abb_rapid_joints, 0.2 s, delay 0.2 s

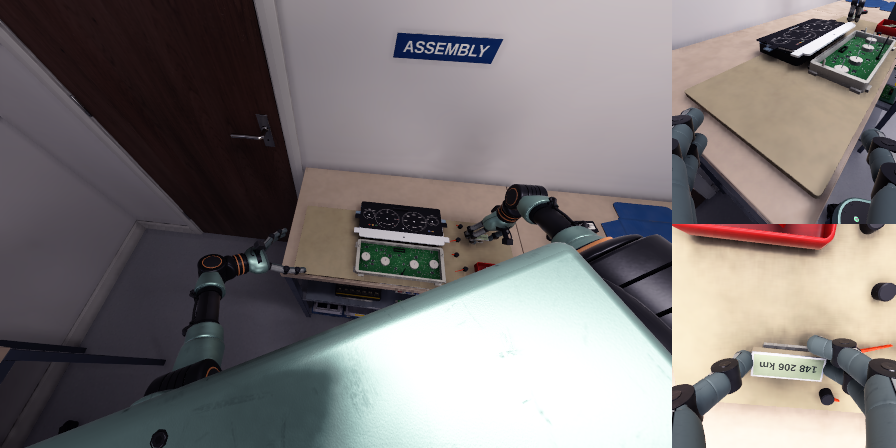R joints -7 51 60 58 -65 -97, 317 -629 44, 0 0 -100, 32 95 0, 50, tips 0 -34 145, 12 27 146, -12 40 147. L joints 11 -4 57 66 -71 -16, 478 -5 78, 15 -89 -42, -99 -16 0, 126, tips 0 75 145, 12 -74 147, -12 -74 147. Torso joints 933. Base. Head -20 60. Camera 116 -25 828, 47 -17 -87, -34 -94 0
T_ROB_R: MoveAbsJ [-7.4,50.8,60.1,58.1,-64.9,-96.8], vmax, fine, tool0;
T_ROB_R: g_MoveTo 50.3;
T_ROB_R: Set_thumb [0.0,-34.1,145.3];
T_ROB_R: Set_index [11.5,27.0,145.8];
T_ROB_R: Set_middle [-11.5,39.7,146.8];
T_ROB_L: MoveAbsJ [11.1,-3.6,56.8,66.2,-70.9,-16.3], vmax, fine, tool0;
T_ROB_L: g_MoveTo 126.1;
T_ROB_L: Set_thumb [0.0,74.9,145.2];
T_ROB_L: Set_index [11.5,-74.1,146.5];
T_ROB_L: Set_middle [-11.5,-74.1,146.5];
Set_torso [933.2];
Set_base [0.0,0.0,0.0];
Set_head [-20.1,59.9];

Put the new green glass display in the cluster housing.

T_ROB_R: MoveAbsJ [-13.9,55.0,72.5,60.1,-66.7,-87.1], vmax, fine, tool0;
T_ROB_R: g_MoveTo 33.6;
T_ROB_R: Set_thumb [0.0,-21.6,142.6];
T_ROB_R: Set_index [11.5,22.5,144.7];
T_ROB_R: Set_middle [-11.5,22.1,143.8];
T_ROB_L: MoveAbsJ [11.2,-3.6,56.7,66.2,-70.9,-16.4], vmax, fine, tool0;
T_ROB_L: Set_thumb [0.0,75.2,145.1];
Set_base [-0.1,0.0,0.0];
Set_head [-20.0,59.9];
